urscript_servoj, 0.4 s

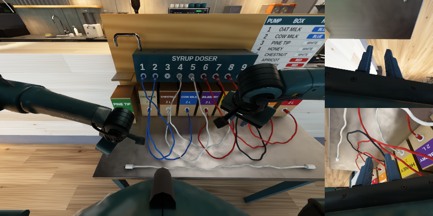R joints 119 55 -108 137 -99 101 -53, 372 -266 1018, 33 -39 -86, 76 64 1, 26. L joints 100 36 -112 132 -103 102 -14, 340 208 906, 18 47 -87, -94 33 -1, 26. Torso joints 367. Base. Head 0 41. Camera 113 0 1302, 75 0 -66, 0 -100 0
servoj([2.0837, 0.9643, -1.8916, 2.3842, -1.7216, 1.7644, -0.9281]) # right
rq_move(195) # right
servoj([1.7379, 0.6317, -1.9572, 2.3039, -1.8031, 1.7731, -0.2403]) # left
rq_move(196) # left
set_torso([0.367])
set_base([0.000, 0.000, 0.0000])
set_head([0.0015, 0.7215])

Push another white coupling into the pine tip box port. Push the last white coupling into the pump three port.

servoj([2.0846, 1.3220, -2.0046, 2.4118, -1.9009, 1.7989, -1.0662]) # right
servoj([1.7399, 0.5369, -2.0016, 2.2826, -1.7322, 1.7317, -0.0518]) # left
set_torso([0.370])
